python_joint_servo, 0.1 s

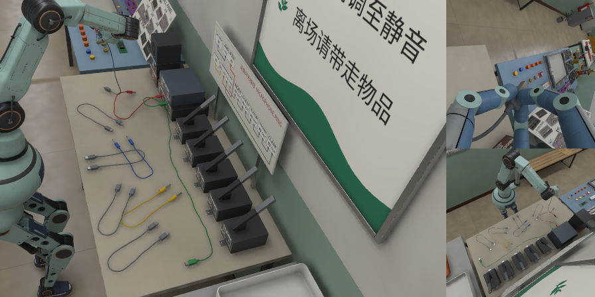R joints -20 16 96 -122 -75 123, 370 362 352, -31 79 -53, 70 57 43, 7, tips 0 -14 146, 4 2 142, -14 9 146. Torso joints 258. Base. Camera 128 -1348 1358, 34 64 -69, 93 -36 13
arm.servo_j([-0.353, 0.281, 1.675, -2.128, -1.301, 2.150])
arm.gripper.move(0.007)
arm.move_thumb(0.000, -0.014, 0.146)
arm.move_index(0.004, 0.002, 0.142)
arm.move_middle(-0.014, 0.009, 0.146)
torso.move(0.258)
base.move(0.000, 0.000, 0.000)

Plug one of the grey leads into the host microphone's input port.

arm.servo_j([-0.336, 0.224, 1.613, -2.130, -1.348, 2.262])
arm.gripper.move(0.000)
arm.move_thumb(-0.001, -0.001, 0.140)
arm.move_index(0.003, 0.002, 0.142)
arm.move_middle(-0.002, -0.005, 0.137)
